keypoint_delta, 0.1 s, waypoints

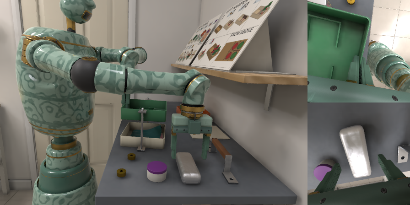R 118 274 523, 0 100 -7, 100 0 5, 83. L -109 200 760, -1 98 -21, -100 0 7, 3. Base. Camera 335, 1 22 98, 100 -4 0

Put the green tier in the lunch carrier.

R499499500501501499501500499 L500510501504500498496500498 B500500500
